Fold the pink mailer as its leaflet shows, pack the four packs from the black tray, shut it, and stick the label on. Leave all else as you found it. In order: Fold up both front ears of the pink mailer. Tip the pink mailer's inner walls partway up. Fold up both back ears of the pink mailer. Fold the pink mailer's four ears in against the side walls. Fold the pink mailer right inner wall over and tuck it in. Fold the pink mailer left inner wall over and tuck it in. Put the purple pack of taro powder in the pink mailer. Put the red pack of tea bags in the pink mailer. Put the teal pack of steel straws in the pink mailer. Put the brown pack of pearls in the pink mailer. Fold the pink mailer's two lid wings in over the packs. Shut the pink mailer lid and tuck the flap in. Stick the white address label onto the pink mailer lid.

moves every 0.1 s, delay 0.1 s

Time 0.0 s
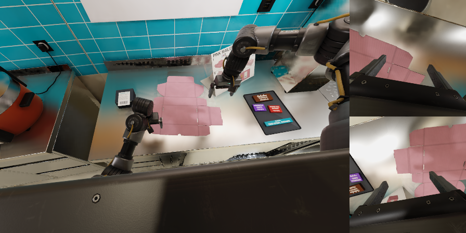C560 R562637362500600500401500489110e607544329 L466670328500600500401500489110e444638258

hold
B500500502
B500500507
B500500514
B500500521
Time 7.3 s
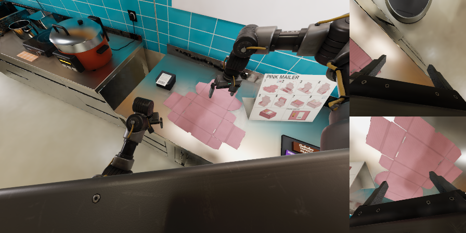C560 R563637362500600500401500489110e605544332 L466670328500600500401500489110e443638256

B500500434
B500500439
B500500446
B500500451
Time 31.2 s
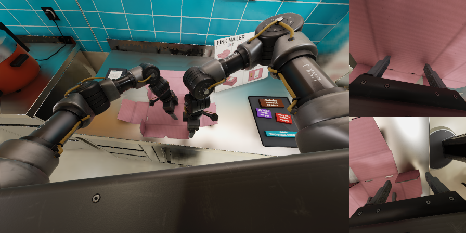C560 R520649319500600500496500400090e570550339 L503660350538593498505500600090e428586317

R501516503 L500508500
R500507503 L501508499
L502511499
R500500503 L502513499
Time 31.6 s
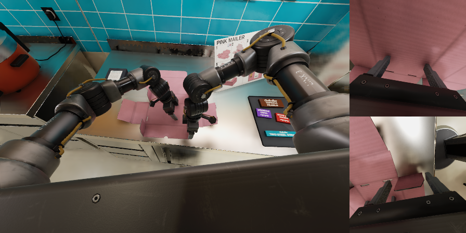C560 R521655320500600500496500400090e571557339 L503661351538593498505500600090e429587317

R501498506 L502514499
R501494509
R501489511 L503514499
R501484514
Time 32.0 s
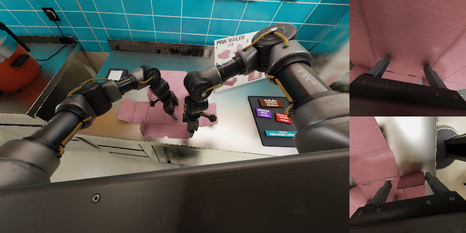C560 R521653322500600500496500400090e571556340 L504661351538593498505500600090e430587317

R501481520e503478501
R502481526
R502483533
R502488539
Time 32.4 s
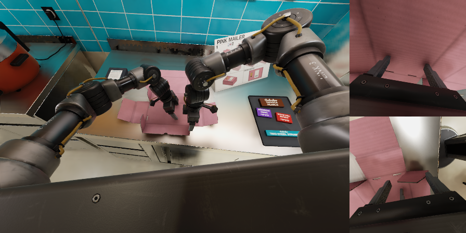C560 R521645329500600500496500400091e573548340 L504660351538593498505500600090e430587318

R501494542 L502514499
R501502541
R502508536
R502511528
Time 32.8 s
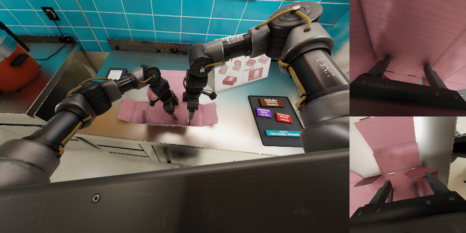C560 R521642343500600499496499400090e575545340 L503661351538593498505500600090e430587318

R502512520
R501510513
R501508507
hold
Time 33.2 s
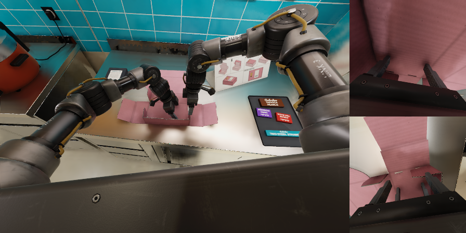C560 R521644349500600499496499400090e574546340 L504661351538593498505500600090e430587318

hold
L498502497499500504496
L494490496497500507492
L491478496497501509500e505471510
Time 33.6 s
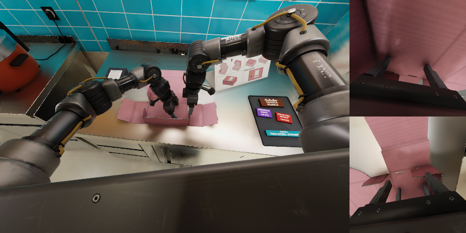C560 R521644349500600499496499400089e574546339 L503660350535594497505501600090e430586317

L490466497497501508486e503458514
L488456495e492452514
L487450492499500503500e483451511
R501505500 L490455484e479455507
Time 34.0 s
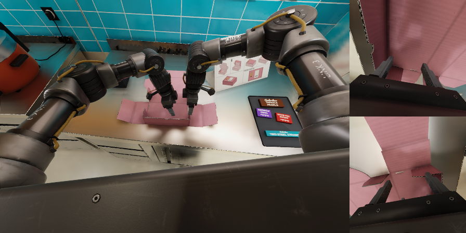C560 R521644349499600499496499400089e573546339 L498646348526596494505504600075e430573322

L494468474e481463504
L497490467e485481501
L499509467e490499499
L504530479
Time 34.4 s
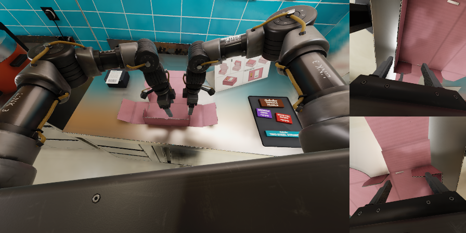C560 R521644349499600499496499400089e574546339 L496637337525597495505504600075e423559324

L508544494
L511548504
L510544508e515532494
L508531507
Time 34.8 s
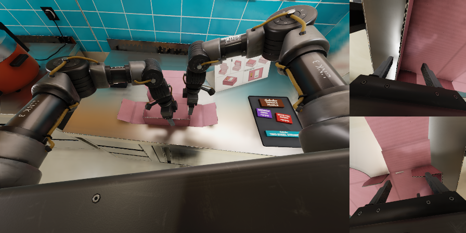C560 R521644349500600499496499400090e574546339 L499653335525597494506505600075e425568322

L505520505
L503512504
L502509503
L502508502
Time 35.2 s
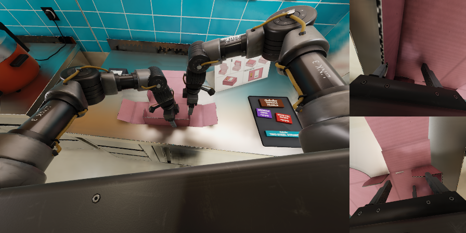C560 R521645349500600499496499400089e574547339 L501661337525597494506505600074e429575321

R501504500 L502510502
R501497500 L502511503
R501490503 L503510503
R502488519
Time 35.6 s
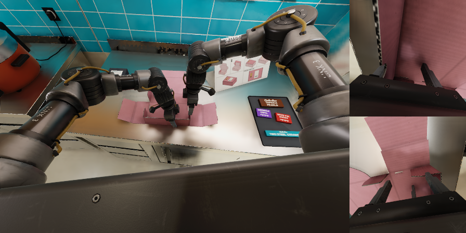C560 R521643349500600500496500400090e574546340 L502661338525597496505503600074e430576322

R503493535e493490500 L502510501
R504497545
R504498547
R504499546
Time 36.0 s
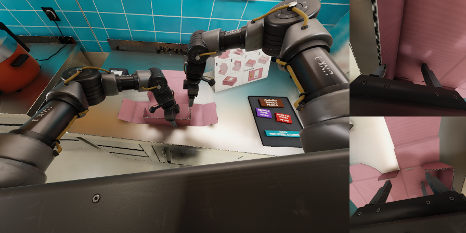C560 R522640362500600500496500400090e572543340 L502661338525597497505502600075e430576322

R503500542 L501510500
R502500528
R501501513
hold
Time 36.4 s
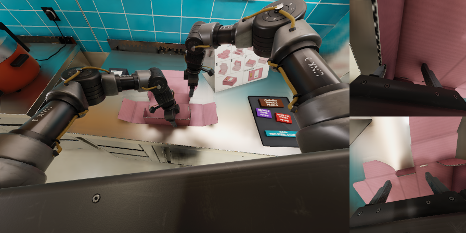C560 R523639375500600500496500400090e566544340 L502661338525597497505502600075e430576322

hold
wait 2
R500502503
R501503504
R501504504
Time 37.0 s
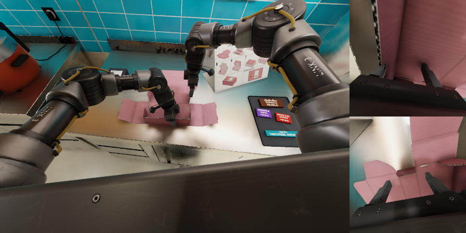C560 R523639375500600501496501400090e566544340 L502661338525597497505502600075e430576322

R501503504
hold
hold
R501514503
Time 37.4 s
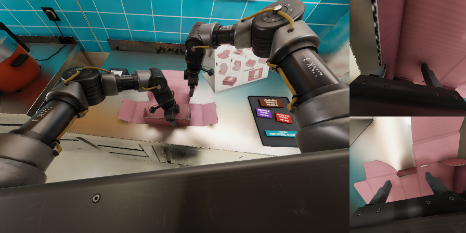C560 R523640376500600500496500400090e565544340 L502661338525597497505502600075e430576322

R501527504
R501536504
R501534504
R501526500
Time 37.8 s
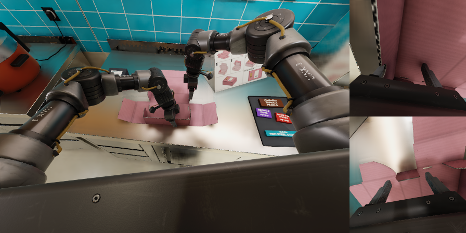C560 R523648377500600500496500400090e564550340 L502661338525597497505502600075e430576322

R500515497
R500505496
R500499495
R500492494
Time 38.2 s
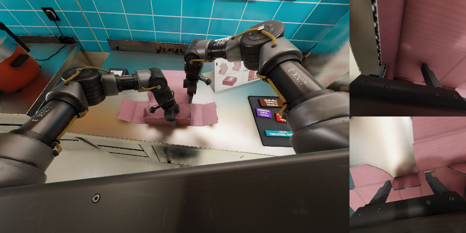C560 R523654375500600500496500400090e563555340 L502661338525597497505502600075e430576322

R500487492e507485502
R500484486
R500483481499500500492
R500485476
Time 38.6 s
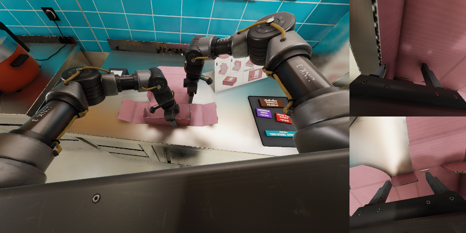C560 R523649372500600502496502400091e567549340 L502661338525597497505502600074e430576321

R500489473498500500483
R499494470
R499500469
R499506470
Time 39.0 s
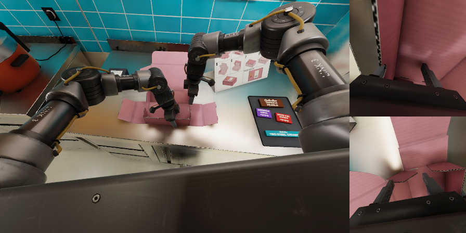C560 R523642362500600503495503400076e573545340 L502661338525597497505502600075e430576322

R499510473
R500513476
R500514482496499500487
hold
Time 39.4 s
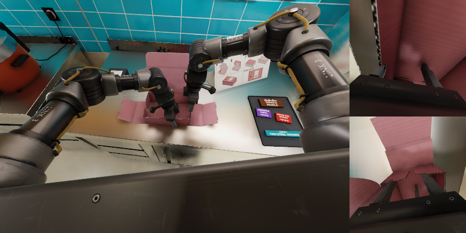C560 R522643351500600503495503400075e575546340 L502661339525597497505502600075e430576322

R500508498497500500479
hold
R500506502
hold
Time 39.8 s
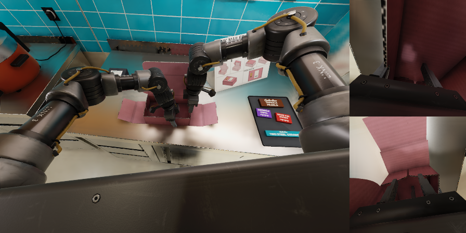C560 R522645349500600501496501400053e575547340 L502661338525597497505502600074e430576322

hold
hold
L496487499
L491464499
L487447501
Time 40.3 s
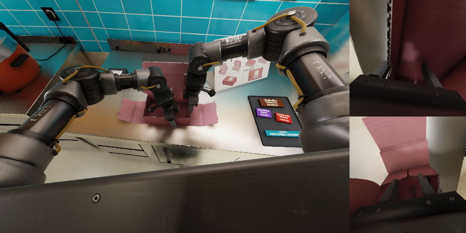C560 R521645349500600500496500400053e574547339 L500658337525597496505503600075e429575321

L485449500499501500500
L483463501504508502500
R501505501499500499503 L479477503510517504500
L470486506516527507500e481474500
